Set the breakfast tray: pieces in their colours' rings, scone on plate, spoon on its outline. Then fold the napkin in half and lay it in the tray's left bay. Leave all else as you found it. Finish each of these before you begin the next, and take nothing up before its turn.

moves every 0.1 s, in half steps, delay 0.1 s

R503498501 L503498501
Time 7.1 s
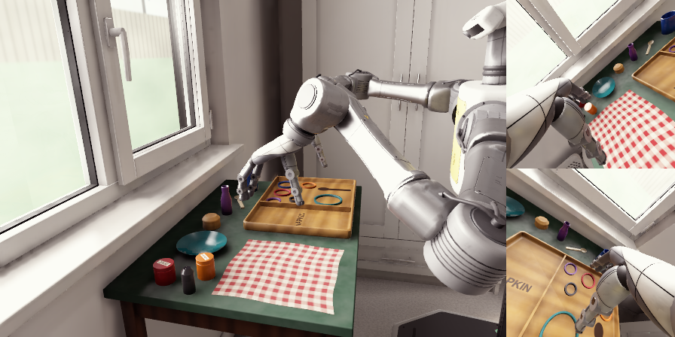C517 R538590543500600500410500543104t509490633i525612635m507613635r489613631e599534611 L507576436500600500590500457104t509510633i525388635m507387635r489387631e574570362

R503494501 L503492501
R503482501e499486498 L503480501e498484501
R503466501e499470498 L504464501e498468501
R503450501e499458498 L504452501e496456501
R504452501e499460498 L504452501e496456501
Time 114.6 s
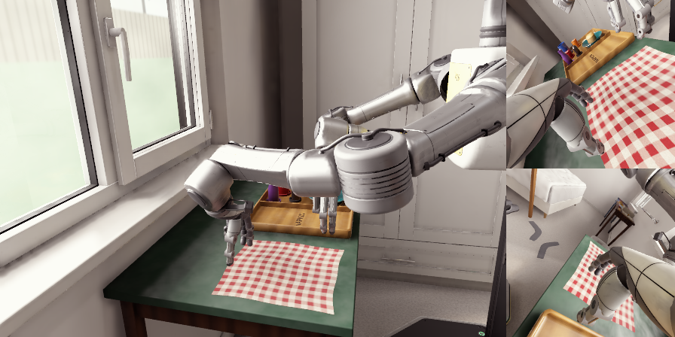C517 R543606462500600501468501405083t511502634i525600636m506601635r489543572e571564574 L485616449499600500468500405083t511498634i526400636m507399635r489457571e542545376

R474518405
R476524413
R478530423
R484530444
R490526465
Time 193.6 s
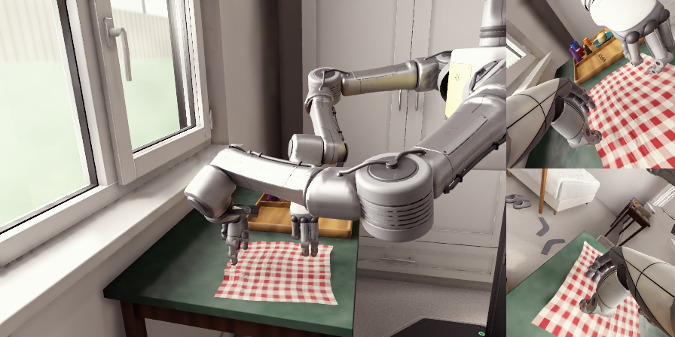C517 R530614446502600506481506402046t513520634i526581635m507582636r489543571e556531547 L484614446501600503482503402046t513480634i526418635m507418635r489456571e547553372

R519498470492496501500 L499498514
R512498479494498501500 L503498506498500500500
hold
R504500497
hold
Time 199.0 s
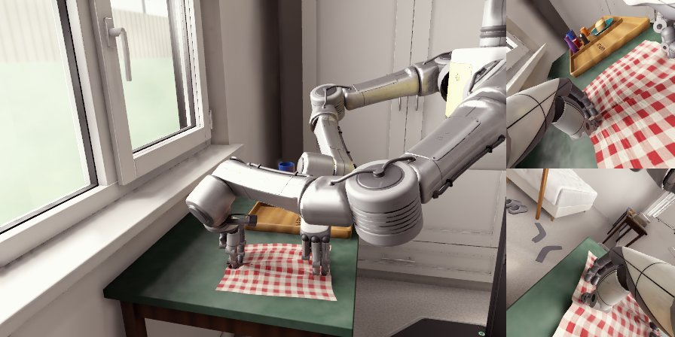C517 R533622438499600499483499402026t515529634i526571636m507572635r489543571e558542544 L482622447500600501482501402005t517459632i524438634m506437634r489455563e547557376

Rt499493501 Lt499498500i500502500m500502500
R502498502 Lt499500500i500501500m500501500r500499498
Lt499500500
Rt500499500 Lt499499500i500502500m500501500
Rt501505499i500502500 Lt499499500r500499500
Rt501506499i500501499 Lt499499500
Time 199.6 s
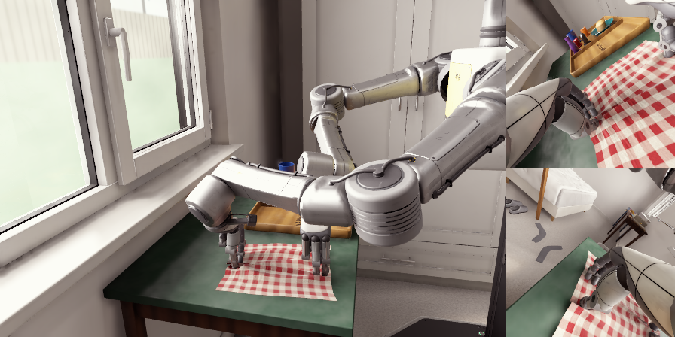C517 R533622438499600499483499402034t514524635i526576637m507572635r489543571e557541544 L482622447500600501482501402003t517458632i525439635m506439634r489454560e547557376

R502498502i500500499 Lt499499500m500501500
Ri500499499 Lt499498500r500500501
Ri500496500 Lt499498500i500502500
Lt499498500i500503500m500501500
Rt499496500i499501500m500504500 Lt500493497i500506498m500505498r500501501
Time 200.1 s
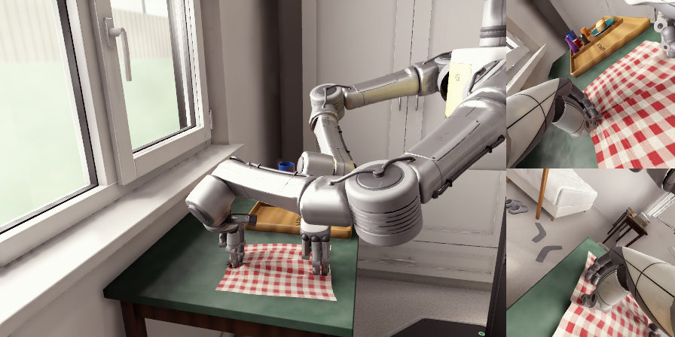C517 R533622438499600499483499402027t515529634i526573636m507572635r489543571e557541544 L482622447500600501483501402001t517457633i525439635m506440634r489454561e547557376

Rt499493500i499506500m500507500 Lt501482493i498512496m500510496
Rt499492500i500508500m500509500 Lt503474487i497515493m499514493
Rt499494500m500506500 Lt503474487r500499499
Lt503473487i497516493
Lt503474487
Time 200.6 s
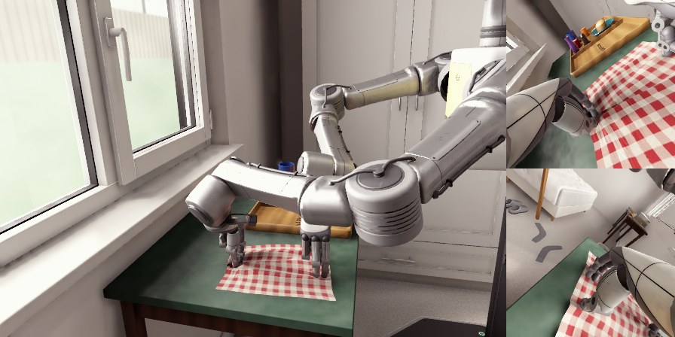C517 R532622438499600499483499402045t514520634i526581636m507582635r489543571e557541544 L482622447500600501483501402000t518455632i525440635m504444633r489453561e547557376

Lt503474487r500500499
Lt503473487m501511494
Lt503473487
Lt503473487
Lt503473487i497517493m500512494
Lt503473487
Lt503473487
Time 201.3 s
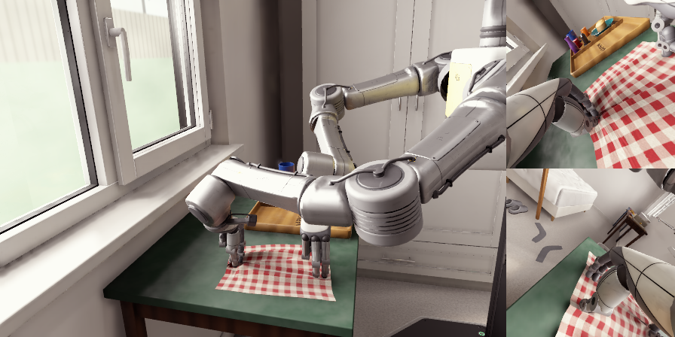C517 R532622438499600499483499402045t514520634i526581636m507582635r489543571e557541544 L482622447500600501483501402000t518454632i526441635m507444633r489454560e547557376

Lt503473486
R502496500t500498500i500502500m500502500 L502498502t502475488i496515494m498512494
R502492502t499495500i500506500m500505500 L502494502t502477490i496514495m498511495
R504484501t499493500i500507500m500506500 L502490502t502479491i496513495m499510495
R504476501t499495500 L502484502t502479491i495512495
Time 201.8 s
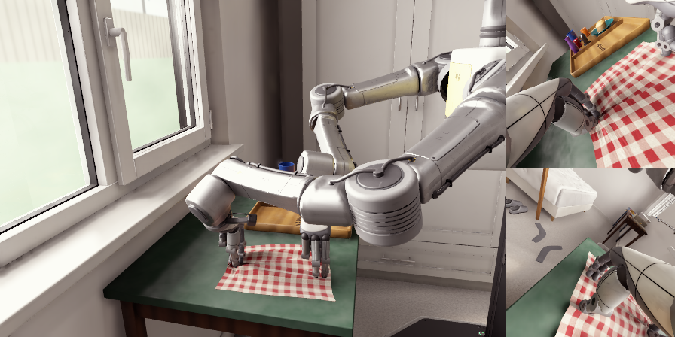C517 R533620438499600499483499402055t513516634i526586636m507586635r489543571e557540544 L482622447500600501483501402000t518454633i527443635m505444634r489454560e547557376

R502472502 L502480502t502480491m501510495
R502474502m500501500 L502478502t502480491
R502482502 L502478502t502481492
L502478502t502481492m499509495
L502478502t502481492
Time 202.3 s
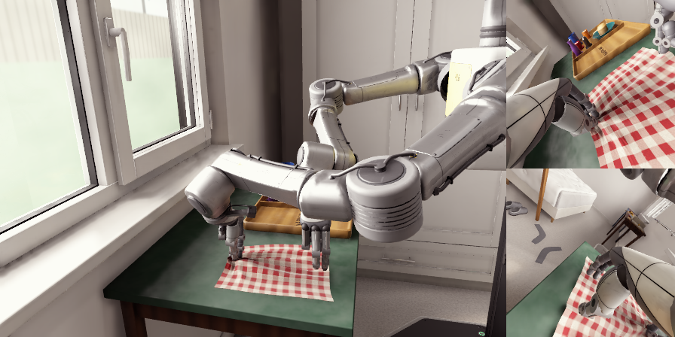C517 R533615438499600499483499402059t512513634i526588636m507589635r489543571e557537545 L482617447500600501482501402000t518454633i526442636m507444634r489454560e546555375

L502482500t502482492
L502486500t502482492i497512495
Lt502482492
Lt502482492
Lt502482492
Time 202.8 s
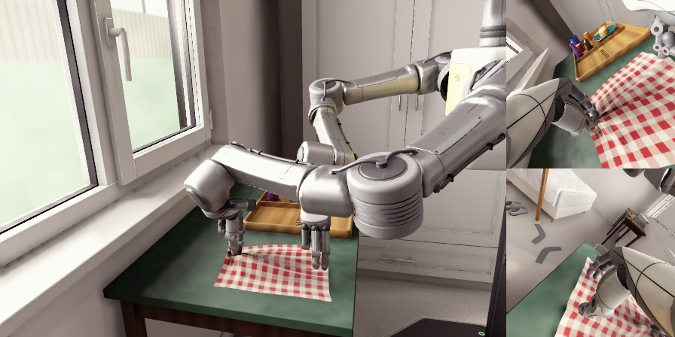C517 R532615438499600499483499402059t512513634i526588636m507589635r489543571e557537545 L482614447500600501482501402000t518454633i526442636m506444634r489454560e546554374

Lt502482492
R502500502 Lt502482492
R498506502498498500500 Lt502482492
R494512503 Lt502482492
R495516505498498500500 Lt502482492
R497520505 Lt502482492
R498518502500498500500 Lt502482492
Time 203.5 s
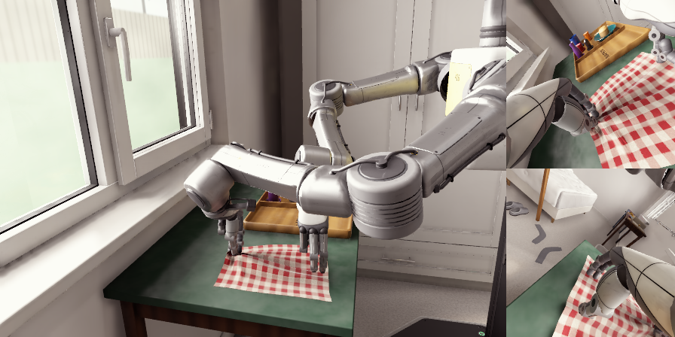C517 R531618439499600498484498401059t512513634i526588636m507589635r489543571e557538545 L482614447500600501482501402000t518454633i526442636m506444634r489454560e546554374

R502514502 Lt502482492
R504510501 Lt502482492
R502508502 Lt502482492
Lt502482492
Lt502482492
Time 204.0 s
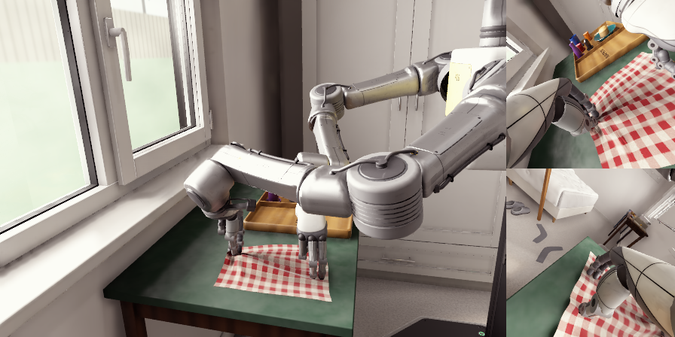C517 R531622439500600498485498401059t512513634i526588636m507589635r489543571e557541544 L482614447500600501482501402000t518454633i526442636m506444634r489454560e546554374

L502498502t502482492
Lt502482492
Lt502482492
R502502502 Lt502482492
Lt502482492
Rt500501499 Lt502482492
R502504502 Lt502482492
Lt502482492
Rt500501500 Lt502482492
Lt502482492
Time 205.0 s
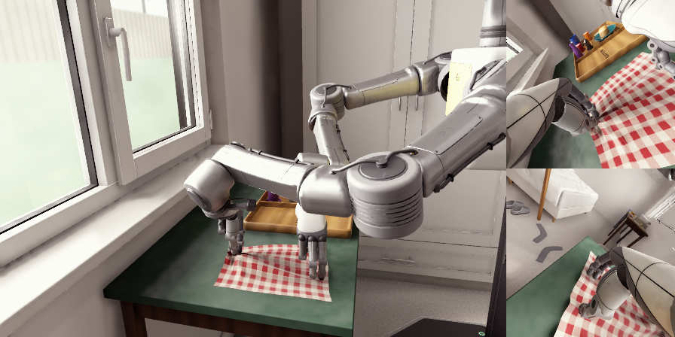C517 R531622439500600498485498401060t512512633i526588636m507589635r489543571e557541544 L482614447500600501482501402000t518454633i526442636m506444634r489454560e546554374

Lt502482492
Lt502482492
Rt500502501i499501499 Lt502482492
Rt501504501i500497500m500497500 Lt502482492
Rt501506501i500495500m500495500 Lt502482492
Rt501505500m500495500 Lt502482492
Ri500495500m500495500 Lt502482492
Rt501505500i500495500m500495500 Lt502482492
Ri500495500m500495500 Lt502482492
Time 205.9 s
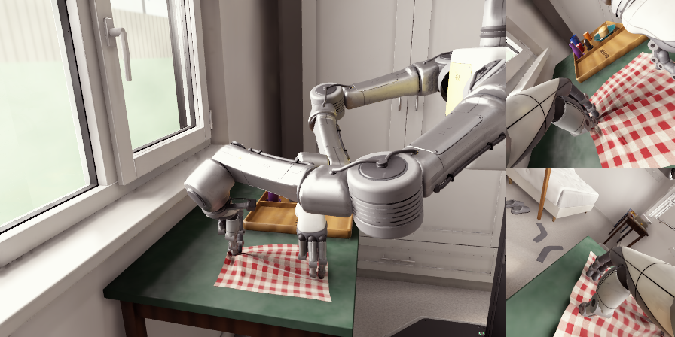C517 R531622439500600499485499401054t512513634i526584635m507583635r489543571e557541543 L482614447500600501482501402000t518454633i526442636m506444634r489454560e546554374

Rt500501500i500494500m500495500 Lt502482492
Ri500494500m500495500 Lt502482492
Ri500494500m500495500 Lt502482492
Ri500493500m500495500 Lt502482492
Ri500498499m500495500 Lt502482492
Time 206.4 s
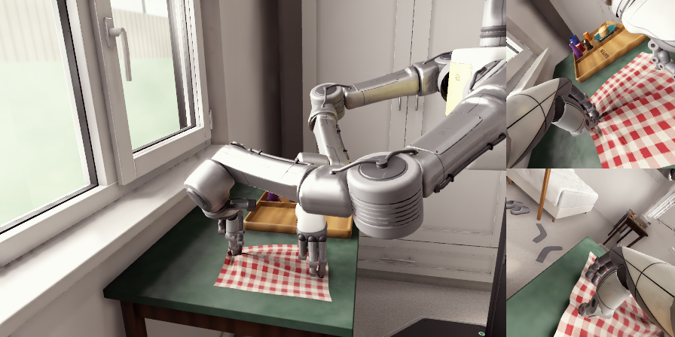C517 R531622439500600498485498401049t512512634i526580636m507575635r489543571e557541543 L482614447500600501482501402000t518454633i526442636m506444634r489454560e546554374

Rm500495500 Lt502482492
Rm500495500 Lt502482492
Rm500495500 Lt502482492
Rm500494500 Lt502482492
Lt502482492
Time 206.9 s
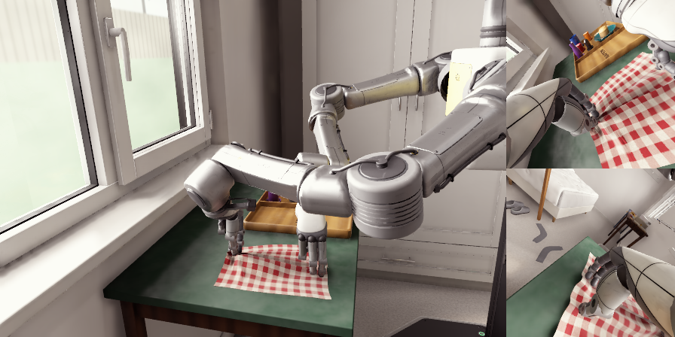C517 R531622439499600499485498401044t512513634i526577635m507568636r489543571e557541543 L482614447500600501482501402000t518454633i526442636m506444634r489454560e546554374

Rt501513499i499496500m499495498r500500499 Lt502482492
Rt502526496i498489498m499489495r500500497 Lt502482492
Rt504538491i498483496m499484492 Lt502482492
R504504499t503536490i499485496m499486494r500500497 Lt502482492
Rt501521493i499489497m499489497r500500497 Lt502482492
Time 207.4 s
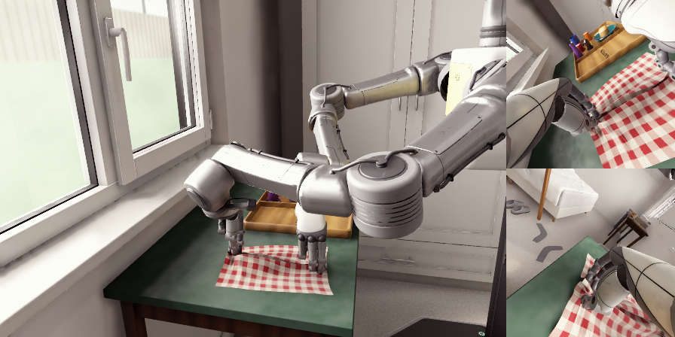C517 R531623439500600499485499401001t517541629i524564632m506554630r489543568e557541543 L482614447500600501482501402000t518454633i526442636m506444634r489454560e546554374

R504500501t500515495i499491498m500490498r500500497 Lt502482493m500509496
Rt500517494i499490498m500489497r500500497 Lt502482493
Rt501519492i499489497m499488495r500501497 Lt502482492
Rt501521491i498488496m498486494r500501497 Lt502482492
Rt502523491i498487496m498485493r500501497 Lt502482492i497513495
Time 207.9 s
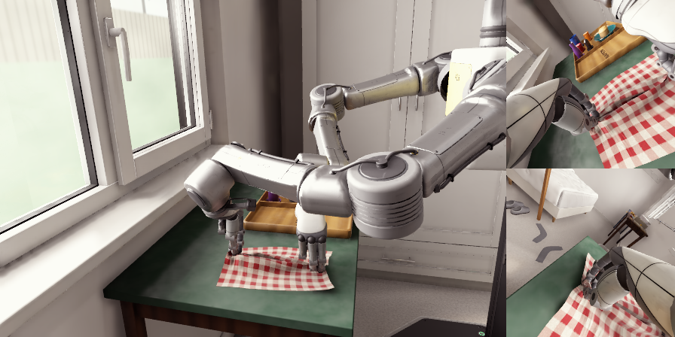C517 R530623439499600498485498401000t517541631i525560633m507553633r489544564e557541543 L482614447500600501482501402000t518454633i526442636m506444634r489454560e546554374

Rt502523491i498487496m497484493r500501498 Lt502482492
Rt502525490i498486495m498484492 Lt502482492
Rt503526489i497486495r500502499 Lt502482492
Rt503527488i497486494m498484491 Lt502481492
Rt503528488 Lt502481492
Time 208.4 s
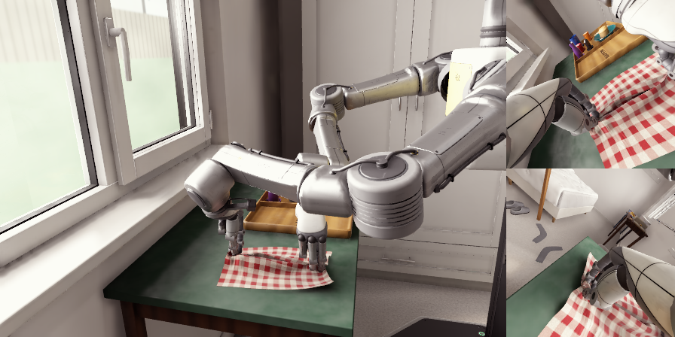C517 R531622439499600498485498401000t517539632i524558634m506551634r489546560e557541543 L482614447500600501482501402000t518454633i526442636m506444634r489454560e546554374

Rt503528488i498485494 Lt502481492
Rt503528488 Lt502481492
Rt503528488 Lt502481492
Rt503529488 Lt502481492
Rt503527489m498485492 Lt502481492
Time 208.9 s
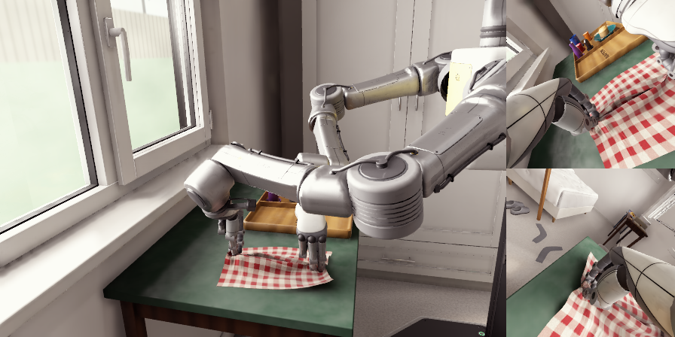C517 R530622439499600498485498401000t517539633i525557635m507551635r489547560e557541543 L482614447500600501482501402000t518454633i526442636m506444634r489454560e546554374

R505504503t502524490i497487494m498486492 Lt502482492
R505502503t502523491i497488495m498487493 Lt502482492
R505500503t502521492m499488493 L502496502t502482492i497512495
R504496501t502520493i498489496 L502494502t502482493
R504488501t502520493m499489494 L502492502t502482493
R504480501500502500500t502519493i498490496 L502490502t502482493
R504474501t502519493i498490496 L500488502498500500500t502482492
R504470501502502500500t502519493 L500488502t502482492
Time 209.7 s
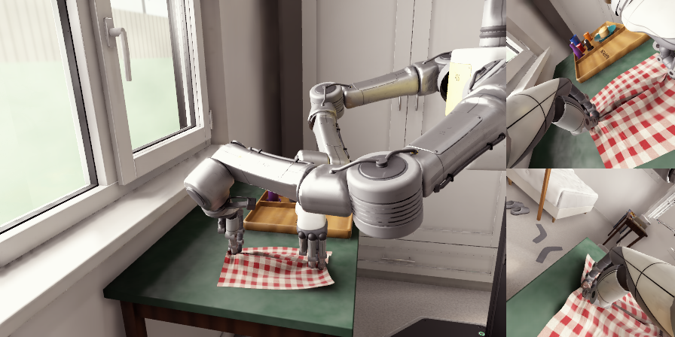C517 R531619439499600499484498401000t517539633i525557635m505551635r489547560e557539544 L482613447500600501483501402000t518454633i526442636m506444635r489454560e546553374

R504468501t502519493 L500488502t502482492
R504470501t502519493 L500488500t502483492
R506474501t502519493 L500490502t502483492
R506478501502500498500t502518493 L500492502t502482492
R504486501t502518493i498491496 L500494502t502482493
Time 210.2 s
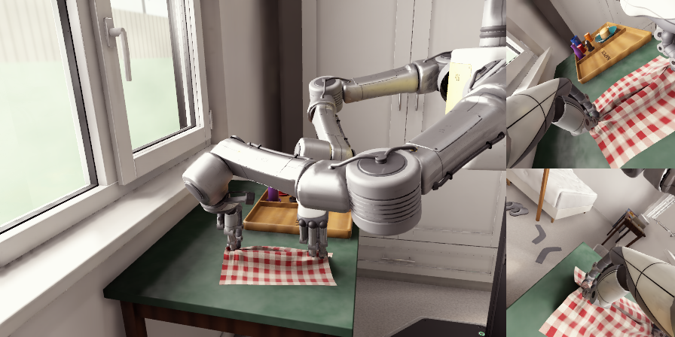C517 R531612439500600500483500401000t517539633i525557635m505551635r489547560e556534545 L482610447500600500482500402000t518454633i526442636m506444634r489454560e546552374

R504490499t502518493 Lt502482493
Rt502518493 Lt502482493
Rt502518494 L502496502t502482492
Rt502518494 Lt502482492
Rt502518494 Lt502482492
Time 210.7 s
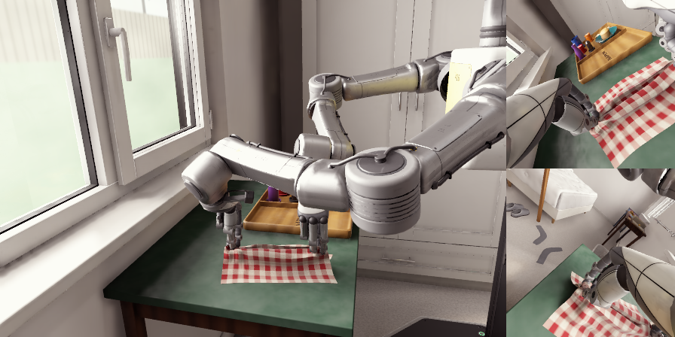C517 R532611439501600500483500401000t517539633i526556635m505551636r489547560e556533545 L481610447500600500482500402000t518454633i526442636m506444635r489454560e545552374

Rt502518494 Lt502482492
R504488501t502518493 L502488502t502482492
R504478501t502518493 L502478502t502482492
R504466501t502518493 L504466501t502482492
R506458501t502518493 L504458499t502482492
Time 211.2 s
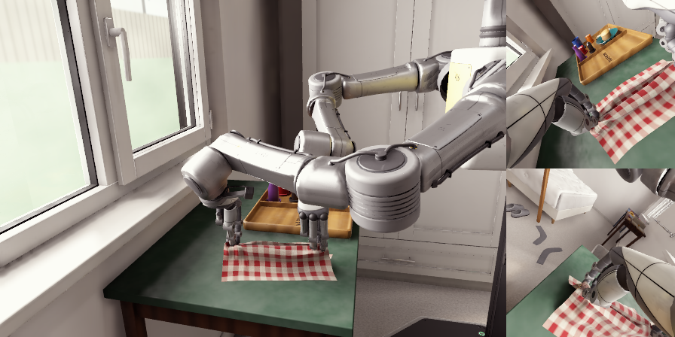C517 R532607439501600500483500401000t517539633i526557635m505551636r489547560e556530545 L481606447500600500482500402000t518454633i526442636m506444634r489454560e545550374

R506448501t502518493e499460504 L504448499t502482492
R504442501498502500500t502518493 L504440501498500500500t502482493
R507436503494504501500t502518493 L507434507492500501500t502482493
R509436506488504502500t502518493 L509436515488504502500t502482492
R513450524484504503500t502518493 L514450534484506503500t502482492
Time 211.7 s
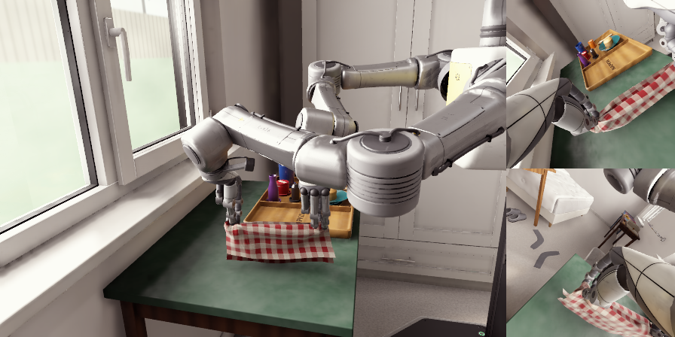C517 R533591439499600496481496402000t517539633i526556635m505551636r489547560e556522550 L482591448499600495482495402000t518454633i526442636m506444635r489454560e544542373

R518470543482506503500t502518494 L520468555482506503500t502482492e470476536
R522496555482508503500t502518494 L523494567482506503500t502482492
R523516559480506504500t502518493 L525512571480506504500t502482492
R523528557480506504500t502518493 L525524569480508504500t502482492
R522532555480506504500t502518493 L525528567483508505500t502482492
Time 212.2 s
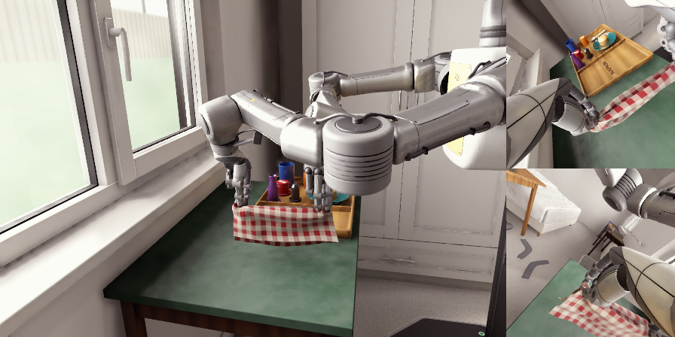C517 R537590452494598479476478405000t517539633i526556635m505551636r489547560e562537572 L488590464495597478476477406000t518454633i526442636m506444635r489454560e536540385

R522538551480506504500t502518493 L524534565483508505500t502482492
R521542549483506505500t502518493 L521536561483506507500t502482492
R519546547483506505500t502518493 L521542559483506507500t502482492
R516548544483506505500t502518493 L520546555483506505500t502482492
R515550540484506503500t502518494 L517548550487506505500t502482492
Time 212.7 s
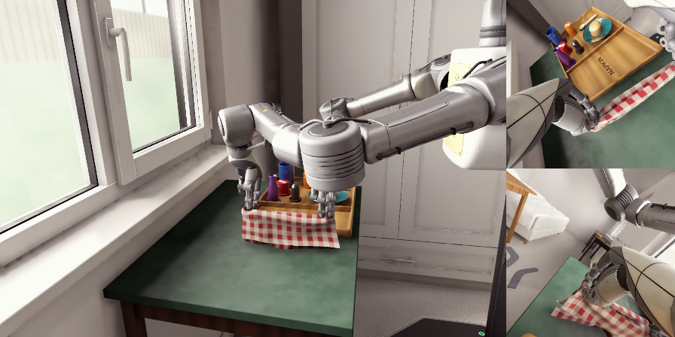C517 R542602464488592463472461412000t517539633i526556635m505551636r489547560e578562589 L493601479488592463472461412000t518454633i526442636m506444635r489454560e531545401

R513548538488504502500t502518494 L515546546491504504500t502482492
R512544532t502518493 L513540538494502503500t502482492
R512538530t502518493 L512534530t502482492
R512522530500500500500t502518493 L511522528t502482492
R512508534t502518493 L512510532t502482492
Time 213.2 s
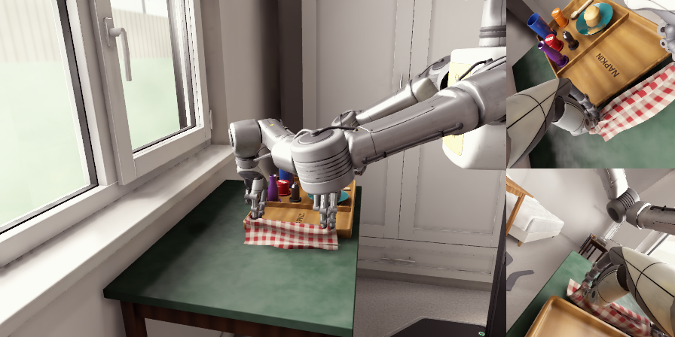C517 R544612473486590458471456415000t517539633i526556635m505551636r489547560e589571597 L496612489486590458471456415000t518454633i526442636m506444635r489454560e530551411

R513502536t502518493 L513502536t502482492
R513504536t502518493 L513502538t502482492
R512506532t502518493 L510504535t502482492
R512510530t502518494 L510510533t502482492
R510514531t502518494 L512514530t502482492
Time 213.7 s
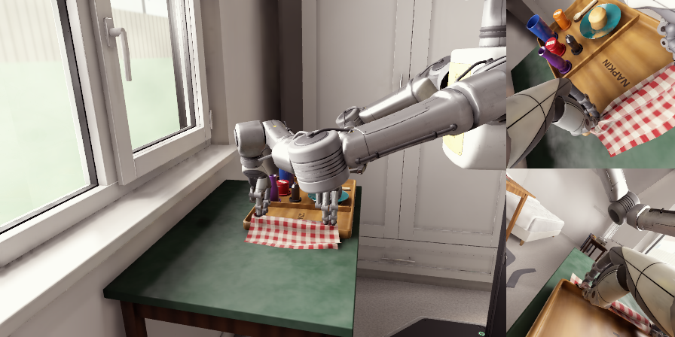C517 R547614482486590458471456415000t517539633i526556635m505551636r489547560e595568604 L499614499486590458471456415000t518454633i526442636m506444635r489454560e529553419

R512516530t502518493 L512514530t502482492
R512516532t502518493 L512512532t502482492
R512510532t502518493 L512510534t502482492
R512506534t502518493 L512506532t502482492
R512504534502500500500t502518493 L510502533502500502500t502482492
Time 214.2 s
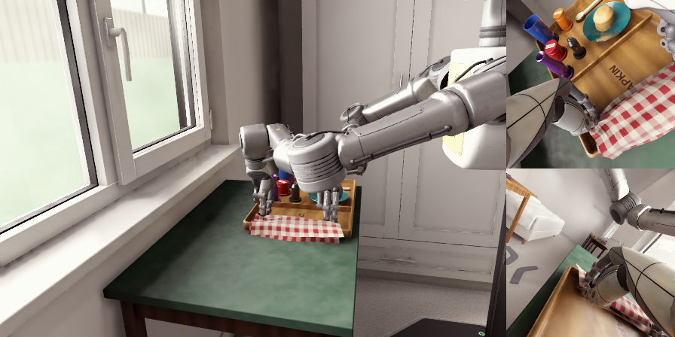C517 R550618491486590458471456415000t517539633i526556635m505551636r489547560e600566611 L501617508486590458471456415000t518454633i526442636m506444635r489454560e529555427

R512502532506500499500t502518493 L512500534506500499500t502482492e499500529
R512500532508500497500t502518493 L512500532508500499500t502482492
R512500530508500497500t502518494 L510500531510500498500t502482493
R509500529509500496500t502518494 L509500527508500499500t502482492
R509500525508500497500t502518493 L508498523508500499500t502482492
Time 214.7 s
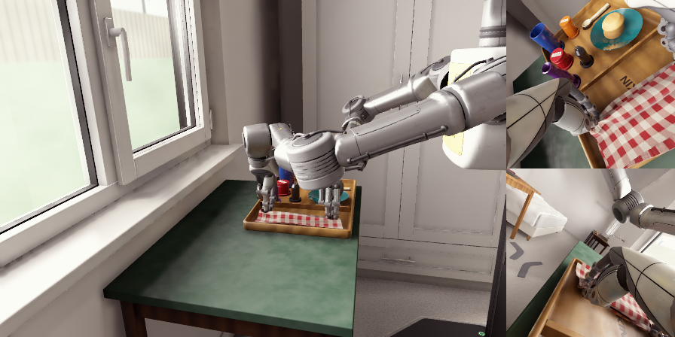C517 R552618501488593464470462412000t517539633i526556635m505551636r489547560e602558616 L504618517487592464470462412000t518454633i526442636m506444635r489454560e530556432

R508498519506500497500t502518493 L508498521506500499500t502482492
R507498515506500499500t502518493 L507498515504500497500t502482492
R506500511t502518493 L506498511504500499500t502482492
R505500505t502518493 L505498505t502482492
Rt502518493 Lt502482492
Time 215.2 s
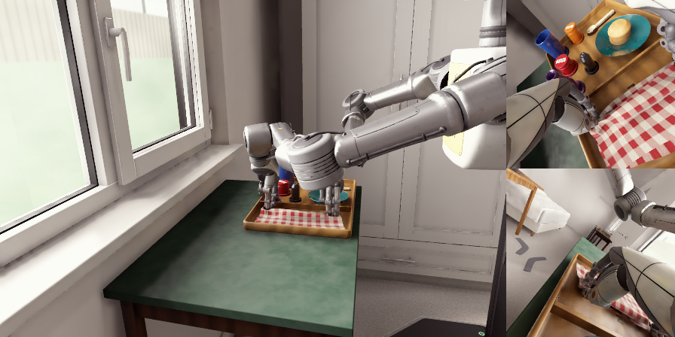C517 R554618505489594467469465411000t517539633i526556635m505551636r489547560e603554618 L506618522488594467470465411000t518454633i526442636m506444635r489454560e530557434

Rt502518493 Lt502482492
Rt502518494 Lt502482492
Rt502518494 Lt502482492
Rt502518493 Lt502482492
Rt502518493 Lt502482492
R501498496t502518493 L499500496t502482492
Rt502518493 Lt502482492
Rt502518493 L502498498t502482492
Rt502518493 Lt502482492
Rt502518494 Lt502482492
Rt502518494 Lt502482492
